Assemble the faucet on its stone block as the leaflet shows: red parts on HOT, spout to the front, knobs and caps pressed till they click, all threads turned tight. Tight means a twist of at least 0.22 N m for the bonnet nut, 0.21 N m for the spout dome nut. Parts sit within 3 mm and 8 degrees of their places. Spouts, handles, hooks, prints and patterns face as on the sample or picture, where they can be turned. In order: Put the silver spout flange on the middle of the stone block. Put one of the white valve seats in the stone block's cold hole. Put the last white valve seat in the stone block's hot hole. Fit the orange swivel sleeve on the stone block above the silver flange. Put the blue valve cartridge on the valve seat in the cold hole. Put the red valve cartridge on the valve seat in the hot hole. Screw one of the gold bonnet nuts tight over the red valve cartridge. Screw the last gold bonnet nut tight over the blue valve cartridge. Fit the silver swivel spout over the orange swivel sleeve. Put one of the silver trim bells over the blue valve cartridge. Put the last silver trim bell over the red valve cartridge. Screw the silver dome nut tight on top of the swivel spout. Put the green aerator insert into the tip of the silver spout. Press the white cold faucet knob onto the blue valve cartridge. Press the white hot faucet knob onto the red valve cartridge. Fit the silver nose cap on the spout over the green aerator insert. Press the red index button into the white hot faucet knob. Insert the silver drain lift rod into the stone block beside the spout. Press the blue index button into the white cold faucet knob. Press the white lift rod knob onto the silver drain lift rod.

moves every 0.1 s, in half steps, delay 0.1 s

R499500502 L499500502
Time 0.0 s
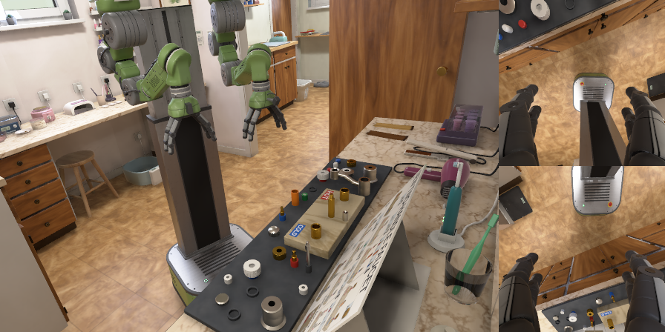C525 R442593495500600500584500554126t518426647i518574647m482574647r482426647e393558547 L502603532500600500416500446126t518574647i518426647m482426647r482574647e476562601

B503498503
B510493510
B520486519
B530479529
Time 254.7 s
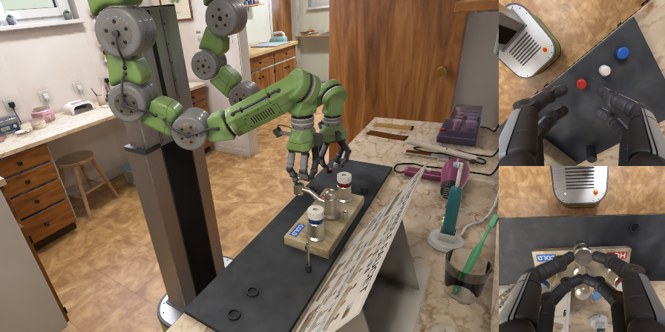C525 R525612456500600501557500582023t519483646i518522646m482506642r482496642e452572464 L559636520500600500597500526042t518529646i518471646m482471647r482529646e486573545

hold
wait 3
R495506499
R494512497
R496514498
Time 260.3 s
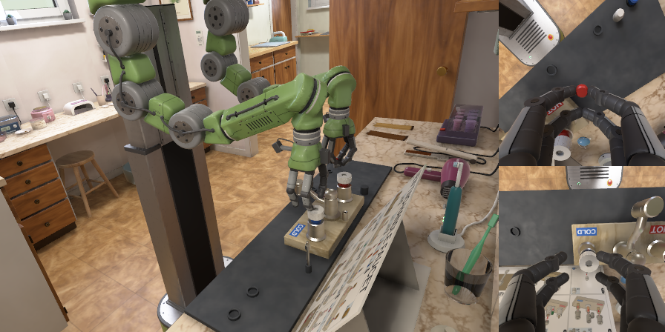C525 R522609420500600500557500582043t519471647i518530647m482529646r482471647e455566452 L558619490500600500597500526013t518514646i518485646m482496643r482507643e496568535

R492522410 L494454409
R494536425 L495456411
R495538455 L495472415
R497532483 L495490427
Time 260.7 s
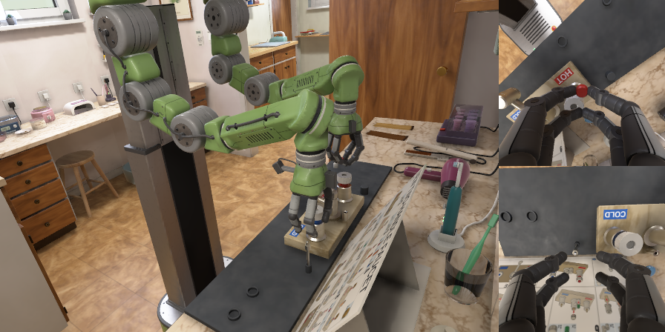C525 R521613403500600500557500582043t519471647i518530647m482529646r482471647e458565443 L557611473500600500597500526013t518514646i518485646m482496643r482507643e503563524

R498518501 L496510456
L498520485
R499498505 L498516501
hold
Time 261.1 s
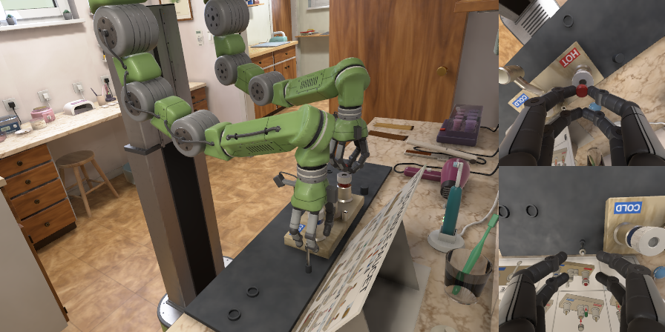C525 R521619398500600500557500582043t519471647i518530647m482529646r482471647e458567442 L557611460500600500597500526013t518514646i518485646m482496643r482507643e506562517

hold
hold
hold
L498500501
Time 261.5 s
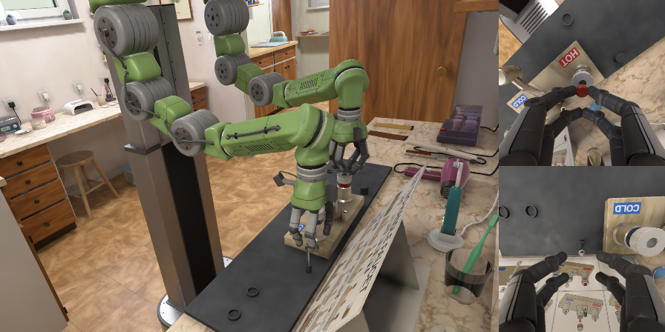C525 R521619399500600500557500582043t519471647i518530647m482529646r482471647e458567442 L557612460500600500597500526013t518514646i518485646m482496643r482507643e506562517

hold
hold
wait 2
L500502504
L500504507
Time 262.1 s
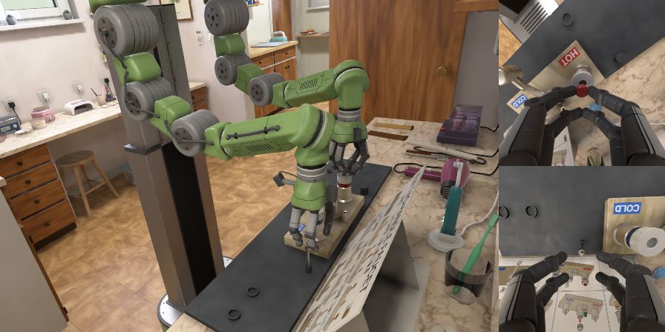C525 R521619399500600500557500582043t519471647i518530647m482529646r482471647e458567442 L557612460500600500597500526013t518514646i518485646m482496643r482507643e506563517

L500508507
L498510504
L499512503
L498510501
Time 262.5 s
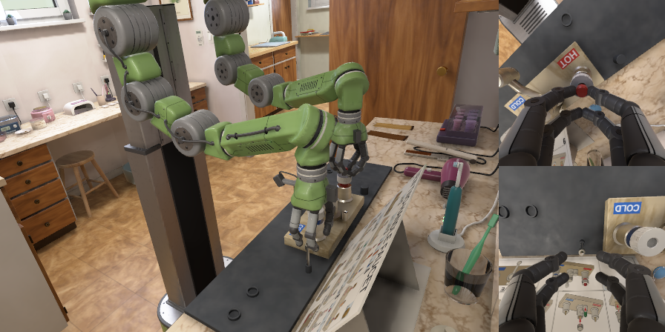C525 R521619399500600500557500582043t519471647i518530647m482529646r482471647e458567442 L557614461500600500597500526013t518514646i518485646m482496643r482507643e506563518

L498506501
L498504501
Le502484496
hold
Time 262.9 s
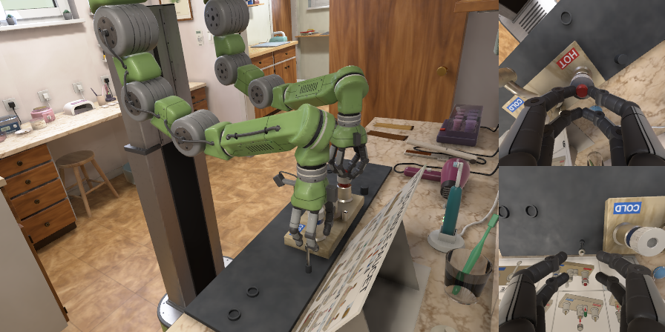C525 R521619399500600500557500582043t519471647i518530647m482529646r482471647e458567442 L557616461500600500597500526013t518514646i518485646m482496643r482507643e505564518

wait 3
Lt500489496i500516494m500509496r500491496
L499498503t500496499i500506499m500503499r500497499
Lt500501500i500499500m500499500r500501500
L499496503t500501500m500499500r500501500
L498492501t500502500i500498500m500498500r500502500
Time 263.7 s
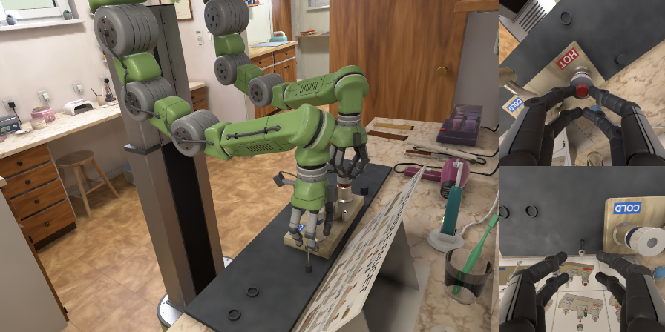C525 R521619399500600500557500582043t519471647i518530647m482529646r482471647e458567442 L557615461500600500597500526016t518516646i518484646m482494643r482508644e505563518

L498484501i500498500m500498500r500502500
L498482501t500502500i500497500m500498500r500502500
L497482502i500498500m500495501r500504501
Li500499500m500491502r500507502
